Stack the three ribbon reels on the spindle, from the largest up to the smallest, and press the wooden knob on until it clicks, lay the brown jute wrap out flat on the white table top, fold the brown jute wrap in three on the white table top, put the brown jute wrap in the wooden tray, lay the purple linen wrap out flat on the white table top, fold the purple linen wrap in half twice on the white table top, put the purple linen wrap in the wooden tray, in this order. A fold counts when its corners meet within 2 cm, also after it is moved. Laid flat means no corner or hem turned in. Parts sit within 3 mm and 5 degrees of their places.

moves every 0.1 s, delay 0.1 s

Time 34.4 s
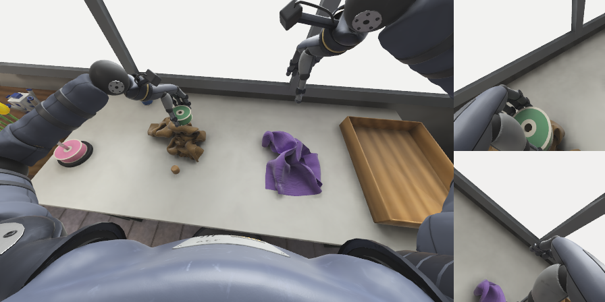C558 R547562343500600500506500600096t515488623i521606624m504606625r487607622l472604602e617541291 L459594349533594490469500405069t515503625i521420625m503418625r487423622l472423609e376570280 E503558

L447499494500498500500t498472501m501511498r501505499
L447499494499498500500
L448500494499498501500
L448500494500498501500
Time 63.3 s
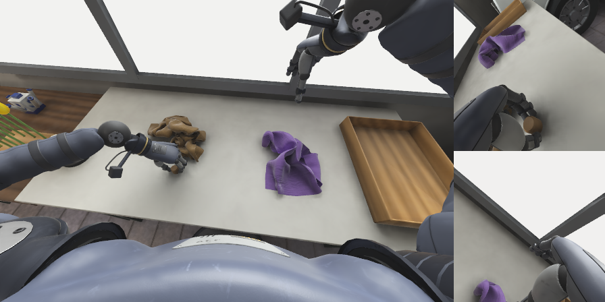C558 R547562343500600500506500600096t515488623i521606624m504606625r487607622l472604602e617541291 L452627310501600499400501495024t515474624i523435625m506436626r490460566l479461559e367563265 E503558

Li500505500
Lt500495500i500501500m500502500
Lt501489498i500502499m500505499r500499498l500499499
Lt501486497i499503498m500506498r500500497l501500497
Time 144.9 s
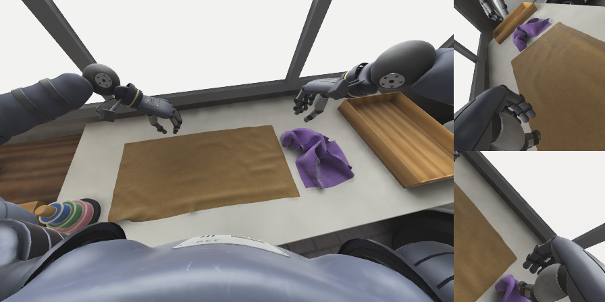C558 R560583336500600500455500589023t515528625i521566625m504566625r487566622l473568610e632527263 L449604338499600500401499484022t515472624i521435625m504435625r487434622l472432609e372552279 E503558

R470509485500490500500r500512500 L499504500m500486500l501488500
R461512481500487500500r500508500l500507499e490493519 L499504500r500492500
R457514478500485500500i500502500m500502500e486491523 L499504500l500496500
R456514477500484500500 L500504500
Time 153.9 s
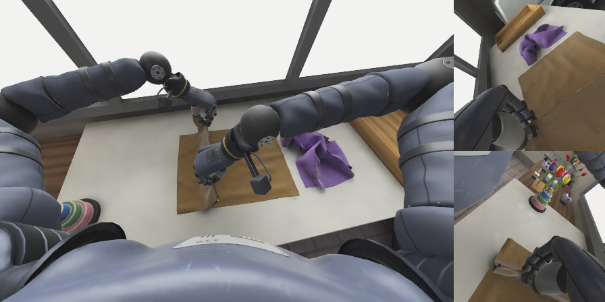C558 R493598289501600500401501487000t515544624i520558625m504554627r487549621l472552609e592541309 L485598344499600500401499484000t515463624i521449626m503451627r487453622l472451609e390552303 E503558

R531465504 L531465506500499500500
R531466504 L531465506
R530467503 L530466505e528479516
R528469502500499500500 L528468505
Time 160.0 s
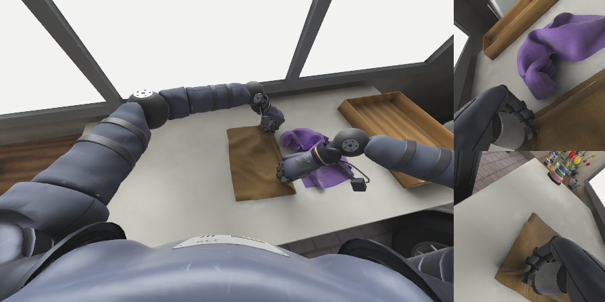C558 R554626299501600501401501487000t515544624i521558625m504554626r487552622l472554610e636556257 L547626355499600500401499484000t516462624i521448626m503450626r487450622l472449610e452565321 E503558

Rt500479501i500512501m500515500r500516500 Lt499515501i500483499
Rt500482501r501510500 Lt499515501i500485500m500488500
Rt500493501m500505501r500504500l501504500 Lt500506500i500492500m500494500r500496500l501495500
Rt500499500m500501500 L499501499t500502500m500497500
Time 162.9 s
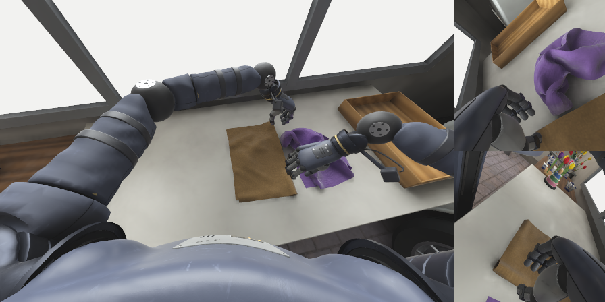C558 R561613299501600500401501487031t515524624i521570625m504570625r488570622l473572610e638552250 L553613356499600500401499484030t515476624i521431626m504430625r487430622l472428610e457559322 E503558

hold
R498498504500504501500t500505500i500495500m500495500r500495500l500495500 L492498499500497500500t500496500i500505499m500504500r500505500l500505500e489493502
R497496508501508501500 L483496498501494499500
R495494513501512501500t500501500i500499500m500499500e501496500 L474493497502492498500m500505500
R493492516501515502500t500508498i500496499m500498499e501494501 L467493496501490498500i500501500m499500500
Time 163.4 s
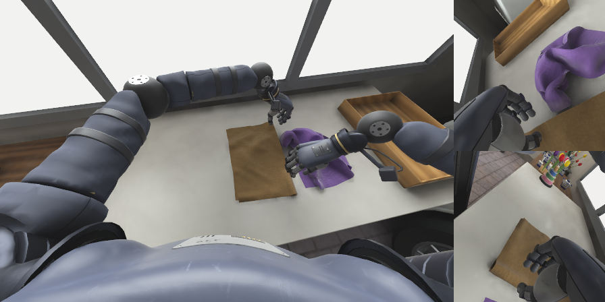C558 R560612301500600501400500493024t515527624i521566625m504566625r488566622l473568610e638551250 L550612355499600501402499480024t516473624i521435625m504433625r487434622l472432610e452557323 E503558

R493492518502517503500t500501500i500499500m500499500 L464492496501488498500t500491498i500505499m500502499
R494492518502517503500t500508498i500495499m500497499 L464492495501488498500t500498500i500501500m500501500
R494492518502517503500t501515496i500491498m500495499 L464491495502488498500t501488497i500505499m500504499
R493492518502517502500t500498500i500501500m500500501 L464492495502488498500t500500501i500499500m500500501
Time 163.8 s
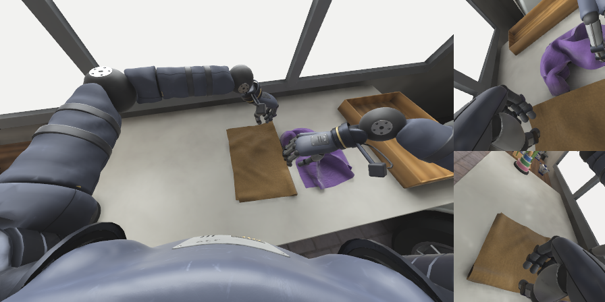C558 R557609308497600503402497517018t515531624i521564625m504564625r488565622l473567610e638550250 L535608354502600503407503463015t516467623i521439624m504435625r487435622l472433610e434552323 E503558

R493492518502517502500t500493502m500501501 L464492496501488497500t499504501i500497501
R493492518502517502500 L463492496501488498500
R493492518502517502500i500502501 L463492496501488498500e467494488
R493492518502517503500 L464492495501488498500
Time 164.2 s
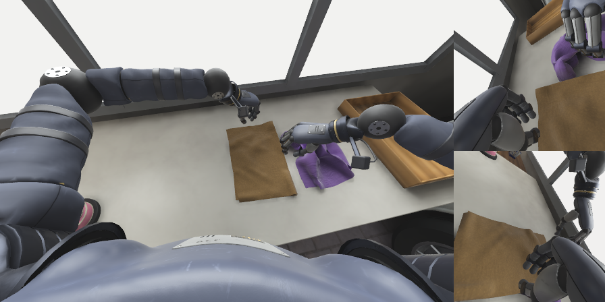C558 R554605317495600507410493542018t515531624i521564625m504564625r488565622l473567610e638550252 L519605352505600507416508447018t515469624i521436625m504436625r487435622l472433610e417550319 E503558

R494492517502517503500 L464492495501488498500
R493492517501517502500 L464492496502488498500
R493491518501517502500 L464492496502488498500
R493492518502517503500 L464492496501489498500
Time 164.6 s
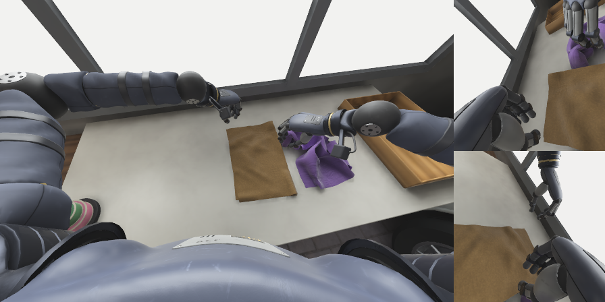C558 R551601325493599511424488564020t515529624i521565626m504564625r488565622l473567610e637550257 L503601350507599511427513433020t515470624i521436625m504436625r487435622l472433610e402549312 E503558

R493492518502517503500 L464492495501489498500
R493492518502518502500 L464493495501488498500
R494492518502518502500 L464493495501488498500e474496476
R493492517502517503500 L465492496501488498500
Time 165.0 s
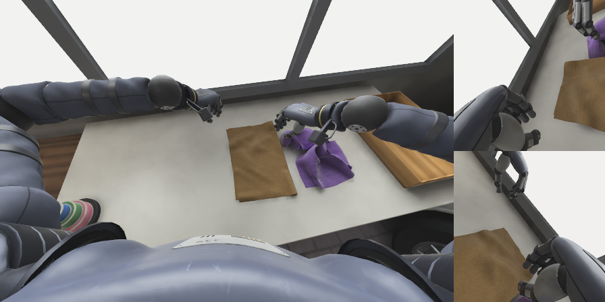C558 R548598333493599515443484581020t515529624i521565626m504564625r488565622l473567610e634550264 L487598348509599515441517421020t515470624i521436625m504436625r487435622l472433610e389550302 E503558

R494493516501515503500 L470493496501490499500
R495494513501513502500 L476495497501492499500
R496496509501509501500e492498514 L483496498501494499500
R498497506501506501500 L489497499501496500500
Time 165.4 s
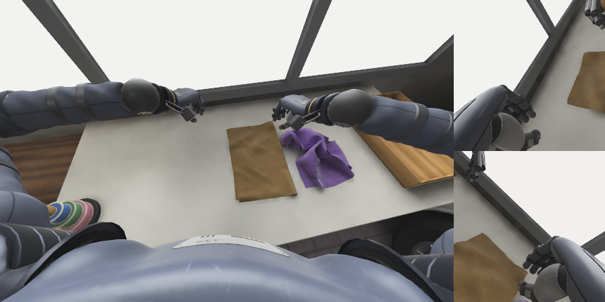C558 R546595340493598519464480591020t515529624i521565626m504564625r488565622l473567610e631551272 L473595347509598518455520413020t515470624i521436625m504436625r487435622l472433610e380549292 E503558

L494499499
R500500501
hold
hold
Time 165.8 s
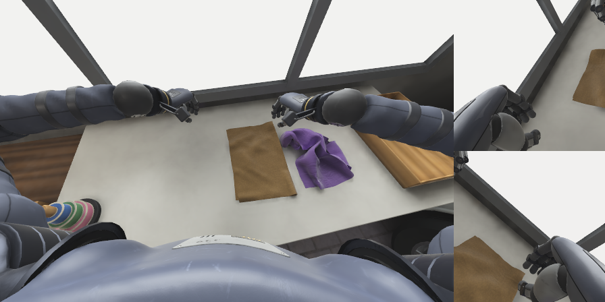C558 R545594342493598520469479593020t515529624i521565626m504564625r488565622l473567610e629551274 L470594346509598519458521412020t515470624i521436625m504436625r487435622l472433610e378549290 E503558

R502512510502500500500
R504524522505500501500
R506532530506500502500
R507536534507500503500
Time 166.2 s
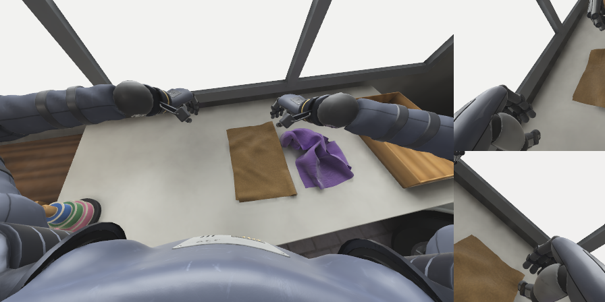C558 R546600347493597523469476592020t515529624i521564626m504564625r488565622l473567610e629554275 L470594346508598519458521412020t515470624i521436625m504436625r487435622l472433610e379549290 E503558

R507537534508500503500
R506536533508500502500e492521507
R504532527506500501500
R502527520
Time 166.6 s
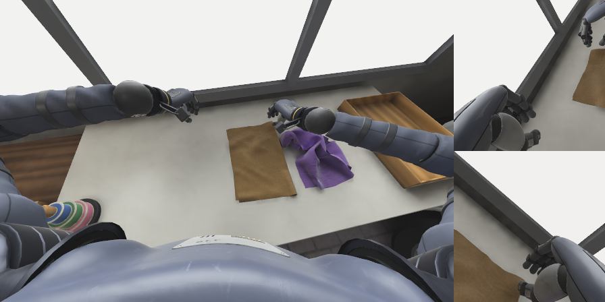C558 R548615362489594533470465589020t515529624i521565626m504564625r488565622l473567610e626563278 L470594346508598519458521412020t515470624i521436625m504436625r487435622l472433610e378549290 E503558

R501519513 L500499500
R501514508
R501511506
R500509505
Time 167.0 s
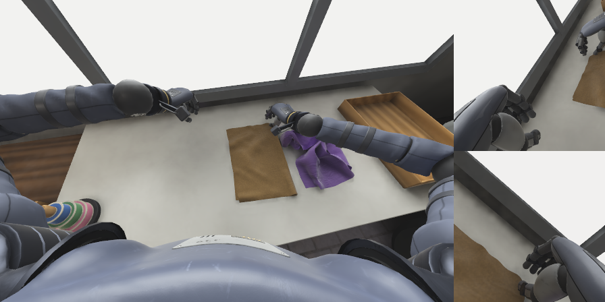C558 R549624369489593535470463588020t515529624i521564626m504564625r488565622l473567610e623569280 L470594346508598519458521412020t515470624i521436625m504436625r487435622l472433610e378549290 E503558

R500505503
R501501501
R501488501t499497501
R501475500
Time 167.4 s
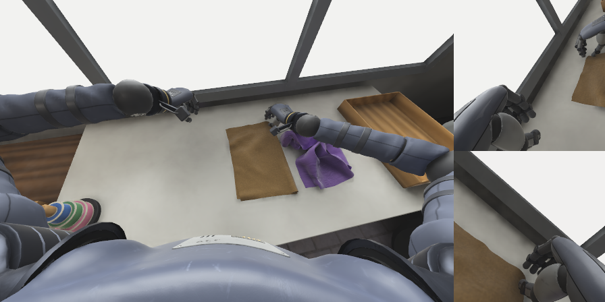C558 R549626370489593535470463588018t516531624i521564626m504564625r488565622l473567610e622570281 L470594347508598519458521412020t515470624i521436625m504436625r487435622l472433610e379549290 E503558

R500467499
R499469499e504481501
R500482500t500501500
R500495500
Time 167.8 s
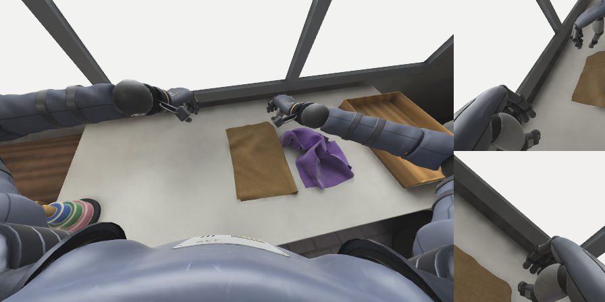C558 R549614370489593536471463588021t515529625i521564626m504564625r488565622l473567610e624563281 L470594347508598519458521412020t515470624i521436625m504436625r487435622l472433610e378549290 E503558

R500500500
hold
hold
hold
B498500499
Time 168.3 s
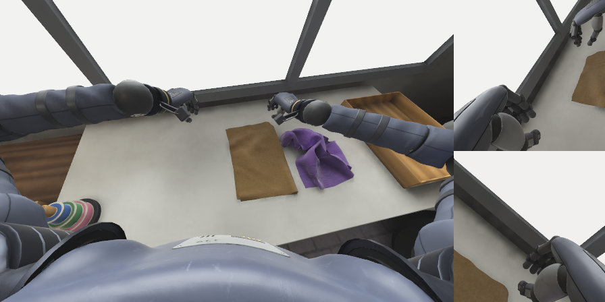C558 R549613370489593535470463588020t515529625i521564626m504564625r488565622l473567610e624562281 L470594346508598519458521412020t515470624i521436625m504436625r487435622l472433610e378549290 E503558

B491500499
B481500499
B470500499
B461500498
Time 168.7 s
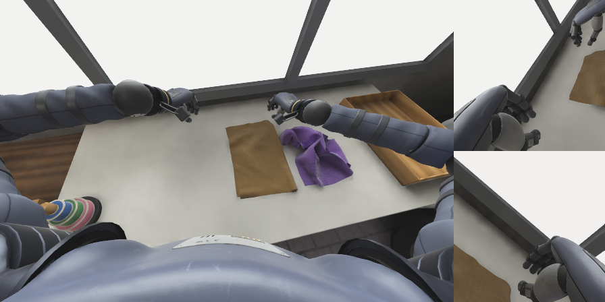C558 R549613369489593535470463588020t515530625i521564626m504564625r488565622l473567610e624562280 L470595346508598518458520412020t515470624i521436625m504436625r487435622l472433610e378549289 E503558

B453500497
B446500497
B441500496
B437500496
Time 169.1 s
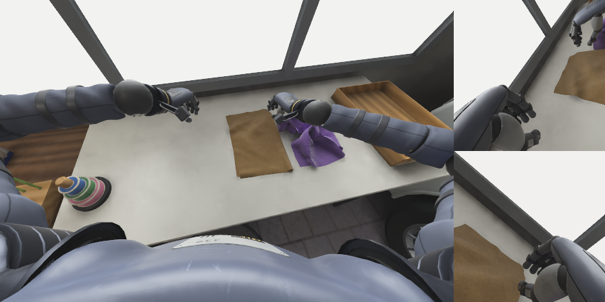C558 R549613370489593535470463588020t515530625i521564626m504564625r488565622l473567610e624562281 L470594346508598519458521412020t515470624i521436625m504436625r487435622l472433610e378549290 E503558

B434500496
B433500496
B434500496
B436500496
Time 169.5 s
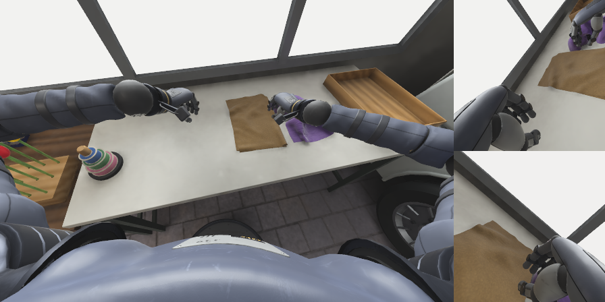C558 R549613370489593535470463588020t515530625i521564626m504564625r488565622l473567610e624562281 L470594347508598519458521412020t515470624i521436625m504436625r487435622l472433610e378549290 E503558

B440500496
B445500497
B452500497
B459500498
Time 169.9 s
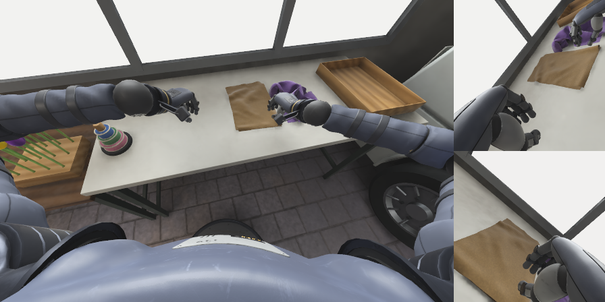C558 R549612370489593536470463588020t515530625i521564626m504564625r488565622l473567610e624562281 L470594347508598519458521412020t515470624i521436625m504436625r487435622l472433610e378549291 E503558

B468500498
B478500499
B488500499
hold
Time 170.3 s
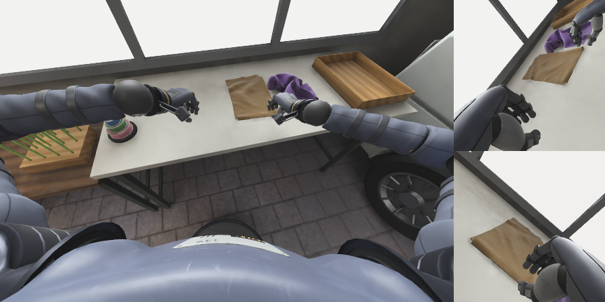C558 R549612370489593536470463588020t515530625i521564626m504564625r488565622l473567610e624562282 L470594347508598519458521412020t515470624i521436625m504436625r487435622l472433610e378549291 E503558

hold
hold
hold
hold
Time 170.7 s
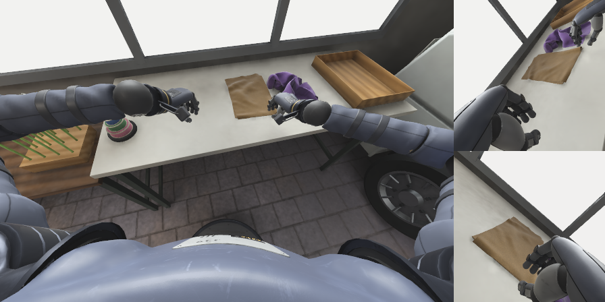C558 R549613370489593535471463588020t515530625i521564626m504564625r488565622l473567610e624562281 L470594346508598519458521412020t515470624i521436625m504436625r487435622l472433610e378549290 E503558

hold
hold
R500501506501498501500 L509504508502499499500
R501501512503496502500 L519508517505498498500
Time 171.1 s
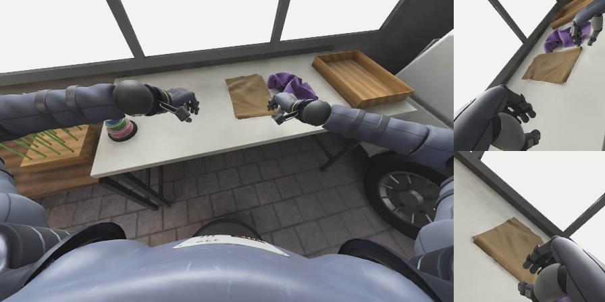C558 R549613370489593535470463588020t515530625i521564626m504564625r488565622l473567610e624562281 L470594346508598519458521412020t515470624i521436625m504436625r487435622l472433610e378549290 E503558

R502502517505494503500 L527511525507497498500
R502503521506493503500 L532513530508496497500
R502503523506492503500 L534514531509496497500
R502502523506492504500 L533514531509496497500e533519525
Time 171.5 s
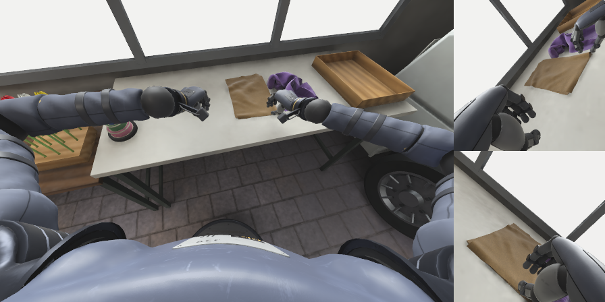C558 R549613377482590540465456583020t515530625i521564626m504564625r488565622l473567610e622564282 L481599357511595528462530412020t515470624i521436625m504436625r487435622l472433610e388555300 E503558

R502502524507492504500 L533514531509496496500e534519522
R502503524507492504500 L534514531509496496500e537521520
R501503524506492504500 L535514531509496497500e538522517
R502502524506492504500 L534514531510496497500e539522514
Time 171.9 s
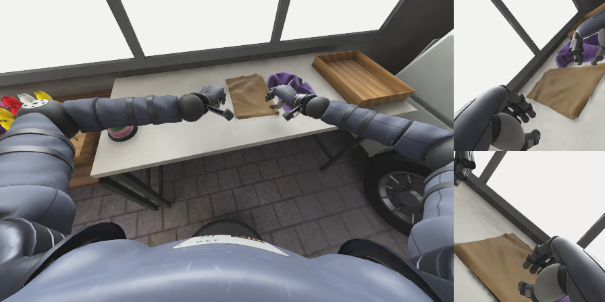C558 R550614388472584545458446573020t515530625i521564626m504564625r488565622l473567610e619565287 L496605371513590541469543415020t515470624i521436625m504436625r487435622l472433610e403564311 E503558

R502503521507493504500 L534515531510496497500e541521512
R501505518507493503500 L534515531509496497500
R501512515504495502500 L534514532509496496500
R501518511502497501500 L532517530509496496500
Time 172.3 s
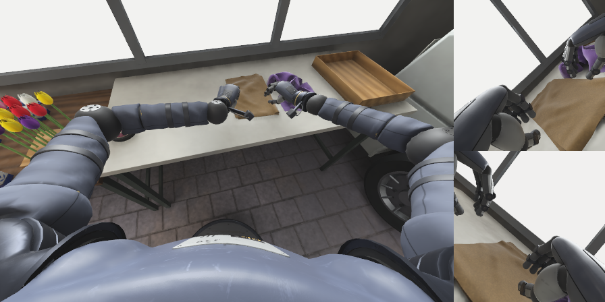C558 R550616398462578550453437562020t515530625i521564626m504564625r488565622l473567610e612566293 L511611385514583553476555420020t515470624i521436625m504436625r487435622l472433610e422573316 E503558

R500519505 L523524522507497498500e537519499
R500515502 L514529513504498499500e527517496
R500513500 L505527506502499499500e516515495
R499511499 L501521501e507511496
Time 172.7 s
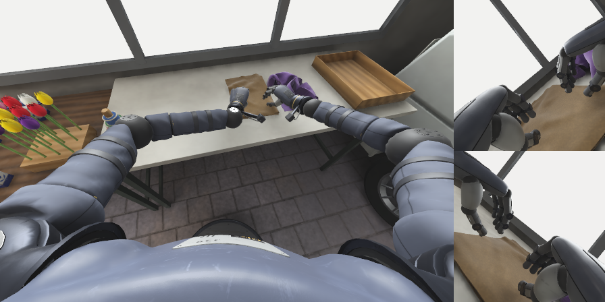C558 R550624401460577550452436560020t515530625i521564626m504564625r488565622l473567610e607571296 L522621396514577562482563425020t515470624i521436625m504436625r487435622l472433610e438582316 E503558

R499507499 L499511500
R500503500t500498500
hold
Rt501496501 Lt500503501
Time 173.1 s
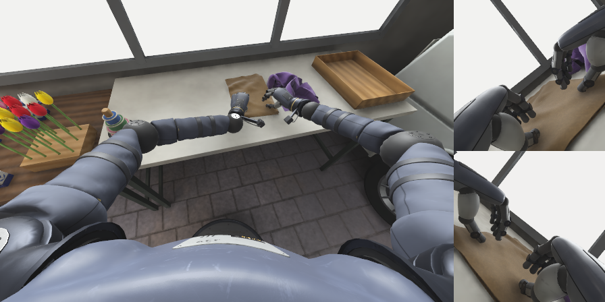C558 R550626401460577550452436559017t515532624i521564626m504564625r488565622l473567610e606573296 L522626396515577562482564425018t515468624i521436625m504436625r487435622l472433610e440584315 E503558

R500501498 L500501498
R502501487t501495501 L502501487t500504501
R504502474t501495501 L503501474t500505501
R505502466t500494501 L505501465e492506496
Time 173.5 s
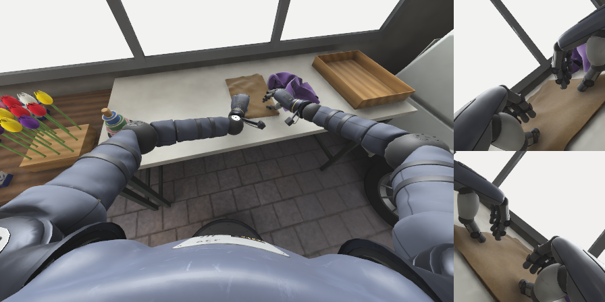C558 R551626397460577550452436560017t515532624i521564626m504564625r488565622l473567610e608573294 L523626392515577562483564425017t515468624i521436625m504436625r487435622l472433610e439585314 E503558

R505501464t500493501 L506501462t500507502e494506496
R505501464t500492501 L505501463e495507495
R505502464 L505502463e497509495
R505502463 L506502462t501507501e499509495
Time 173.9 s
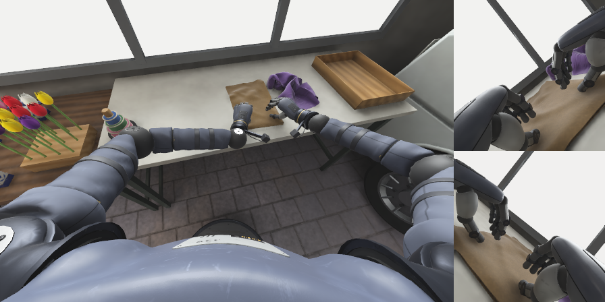C558 R553626382460577550452436559019t515531624i521564626m504564625r488565622l473567610e619576282 L525626377515577563483564425018t515469624i521436625m504436625r487435622l472433610e436588313 E503558

R505503463t500493501 L506502462e500510494
R506502463 L506502462e502510494
R505502464 L505502463t500508501e503510494
R504503469 L505502467e504509494
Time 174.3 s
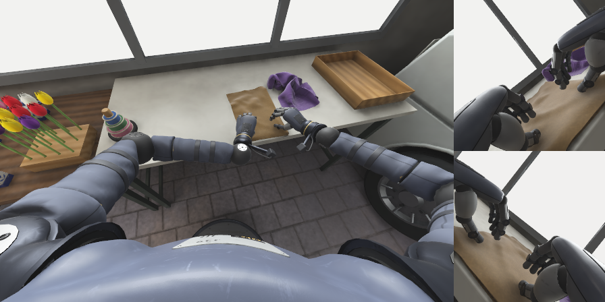C558 R555626366460577550452436559019t515530624i521564626m504564625r488565622l473567610e626578268 L527626360515577563483564425019t515469624i521436625m504436625r487435622l472433610e435592310 E503558

R503503475t501493502 L504502473e504507495
R502503485 L502502484
Rt501492502
Lt500507501
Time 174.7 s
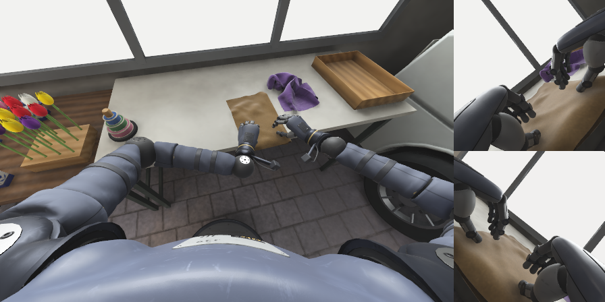C558 R556626358460576550452435559019t515530624i521564626m504564625r488565622l473567610e630580258 L528626351515577563483564425020t515470624i521436625m504436625r487435622l472433610e437595309 E503558

hold
hold
hold
hold
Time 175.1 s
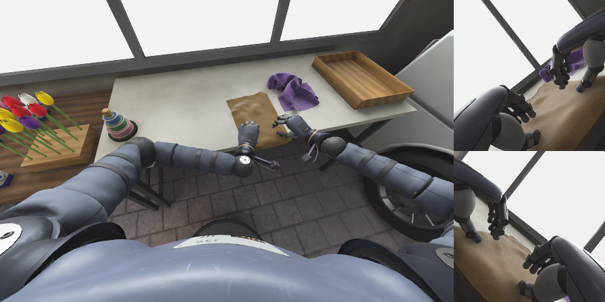C558 R556626358460576550452436559019t515530624i521564626m504564625r488565622l473567610e630579258 L529626351515577562483564425020t515470624i521436625m504436625r487435622l472433610e437595308 E503558

Rt501491502 Lt499508502
hold
Rt501491501
hold
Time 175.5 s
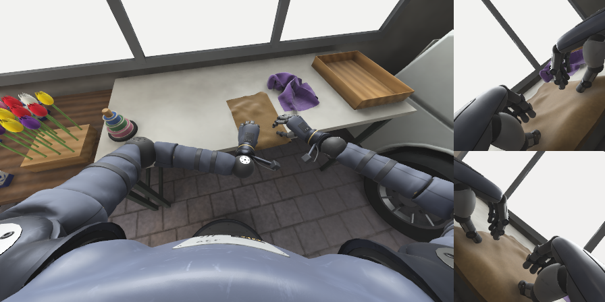C558 R556626358460576550452435559019t515530625i521564626m504564625r488565622l473567610e630579258 L529626351515577562483564425020t515470625i521436625m504436625r487435622l472433610e437595309 E503558

Rt501490501
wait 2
Lt499508501
R501503499t501489502i500501500m500501500r500501500l500501500
R501494499t501480501i500509500m500510500r500509500l500509500 L500494500t500517500i500492500m500492500r500491500l500492500
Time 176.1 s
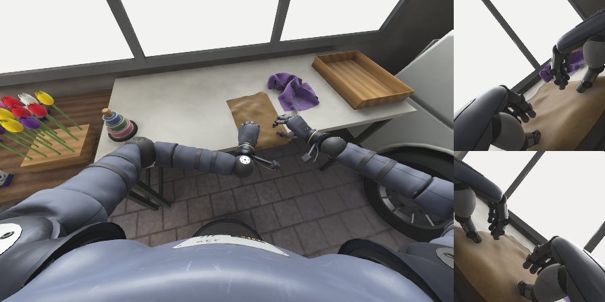C558 R556626358460576550452435559020t515530624i521565626m504564625r488565622l473567610e630579258 L529626351515577562483564425020t515471625i521436625m504436625r487435622l472433610e437595309 E503558

R501480498t501469499i500517500m500516500r500515500l500516500 L500480499t500528499i500483500m500484500r500485500l500485500
R502477491502500502500t500468497i500518500m500517500l500517500 L501476491504500500500t500531497i500482500m500483500l500482500
R505483480506500506500t499486498m500512500r500512500 L503483479509500498500t500511499m500487500r500487499e506501500
R509495469510500508500t499504500l500505499 L505495469512500497500t500497500l500494499e510509495
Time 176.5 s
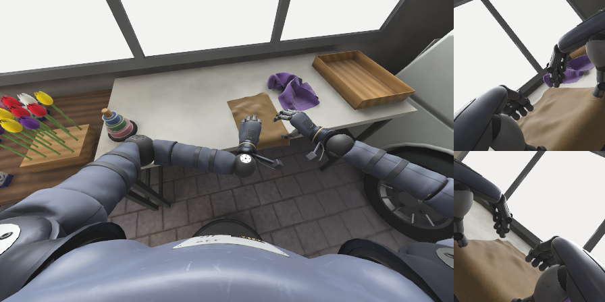C558 R557619354458574552453433558068t516499624i521582626m504581626r488579622l472584610e632576255 L529619348515574565483567428065t515499624i521419626m504420626r487421622l472416610e437593309 E503558

R511505465512500509500t499511501 L506505464514500497500t500491501i500498500e513516490
R511512465512500510500t500509501 L507512463514500497500t500494500e514524482
R510515467512500510500 L506515466515500496500t500497500e511532473
R509518471513500510500t500502500 L505518470516500496500e507535468
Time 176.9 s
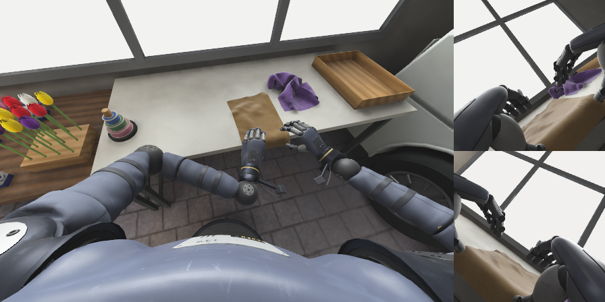C558 R561620340449558563464419545062t515508624i521584626m504584625r488584622l472586609e632582238 L532620333519558579487581443061t515492624i521416626m504416626r487415621l472413609e441600305 E503558

R507522476513500510500e491517489 L504522475516500496500e505533465
R505522481511500509500 L504522481514500497500e504527468
R502519486508500507500 L502518487511500498500e503520474
R500513492505500505500 L501512493507500498500e502512483
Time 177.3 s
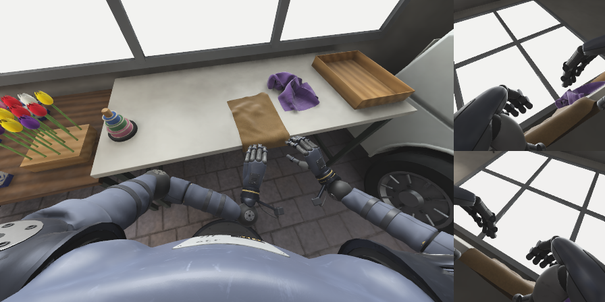C558 R564628330442538572476408530061t515509624i521584626m504584625r488584622l472587609e629589232 L533628323521538590491592463060t515491624i521416626m504416626r487415621l472413609e444614290 E503558

R500505497 L501505497e501505492
hold
hold
hold
hold
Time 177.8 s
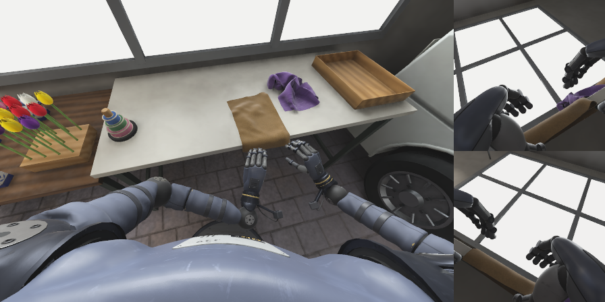C558 R564630329441534573479406527061t515509624i521584626m504584625r488584622l472587609e626593231 L534630322521534592493594467060t515491624i521416626m504416626r487415621l472413609e445617286 E503558

R498512512501499500500 L496512512
R495523524 L494523524501500500500
R493521529501500500500 L493521529
R493512528 L493512528501500500500
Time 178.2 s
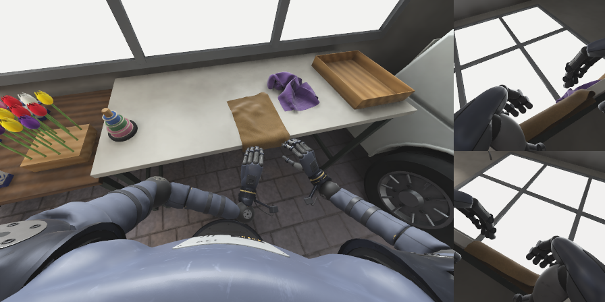C558 R562636336440533573479406526061t515509624i521584626m504584625r488584622l472587609e623598236 L532636329521533592492594468060t515491624i521416626m504416626r487415621l472413609e444617286 E503558

R494505526500500500500 L493505526
R495501523 L494501523e498492510
R497500515 L497500515
hold
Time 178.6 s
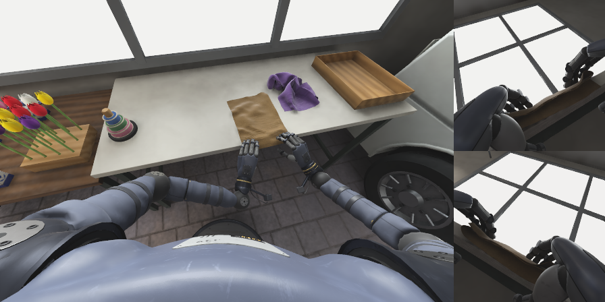C558 R560638347440532573479405525061t515509624i521585626m504585625r488585622l472587609e617604245 L530638340521532592493595469060t515491624i521415626m504415626r487415621l472413609e443615289 E503558

R500501500
Ri500498500m500498500
hold
Li499502500m500501500
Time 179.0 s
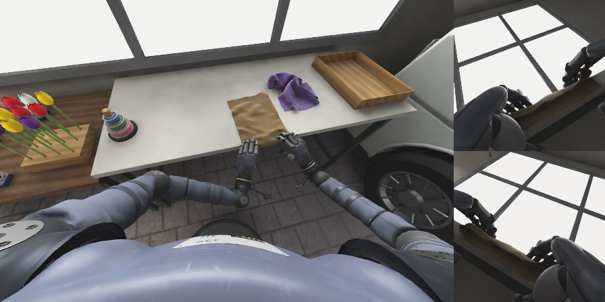C558 R560639347440533573479405525062t515509624i521586626m504586626r488585622l472587609e616604246 L530639340521533592493595468061t515491624i521415626m504415626r487415621l472413609e443614290 E503558

Ri500497499
Lm500502499
Rm501497499
hold
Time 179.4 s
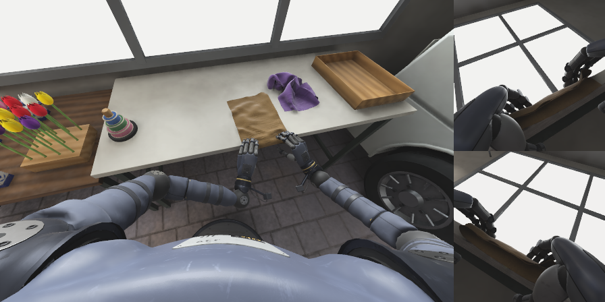C558 R560639347440533573479405525061t515509624i521585625m504585625r488585622l472587609e616604246 L530639340521533592492595468061t515491624i521415626m504415625r487415621l472413609e443614290 E503558

hold
Li500502499
Rt500505500i500494500m500495500r500496500l500495500 Lt500496500i500505500m500505500r500504500l500505500
R500500500r500495500l500494500 L499500500t500495500r500505500
R500499500t500505500r500495500l500494500 L499499500t500495500i500506500r500505500l500505500
R500499500t500504500i500494500m500495500r500495500l500494500 L500498500t500496500m500505500r500505500l500505500
